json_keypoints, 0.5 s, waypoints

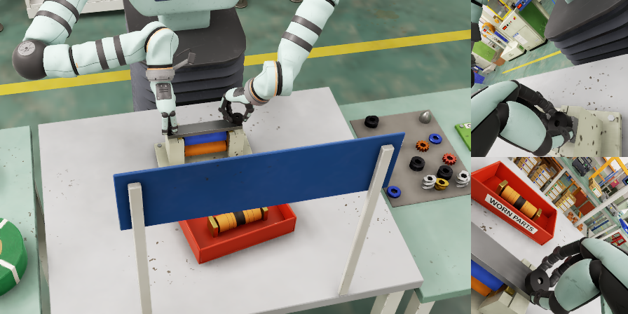R 443 -118 121, 0 1 -100, 99 -10 0, 18, tips 13 22 104, 23 54 105, 3 49 103. L 444 46 121, 1 0 -100, 65 76 0, 18, tips 23 -23 104, 18 -57 106, 2 -50 104. Base. Camera 1574 -273 1263, -65 19 -74, 22 97 5
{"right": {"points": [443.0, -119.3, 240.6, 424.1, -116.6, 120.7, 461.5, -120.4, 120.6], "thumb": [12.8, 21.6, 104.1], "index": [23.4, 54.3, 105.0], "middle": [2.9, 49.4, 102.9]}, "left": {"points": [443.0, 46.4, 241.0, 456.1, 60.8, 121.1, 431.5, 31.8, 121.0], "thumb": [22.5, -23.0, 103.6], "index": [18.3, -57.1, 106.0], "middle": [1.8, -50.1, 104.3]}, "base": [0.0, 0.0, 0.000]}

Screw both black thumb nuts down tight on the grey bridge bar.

{"right": {"points": [442.0, -114.9, 240.6, 418.9, -111.7, 120.7, 464.6, -116.5, 120.6], "thumb": [10.5, 17.5, 104.2], "index": [18.4, 59.2, 105.2], "middle": [2.9, 55.3, 104.0]}, "left": {"points": [438.8, 49.4, 241.0, 453.4, 66.5, 121.0, 423.4, 32.7, 121.0], "thumb": [21.8, -19.5, 103.6], "index": [18.9, -61.7, 106.2], "middle": [0.9, -54.9, 104.5]}, "base": [0.7, -0.2, 0.000]}
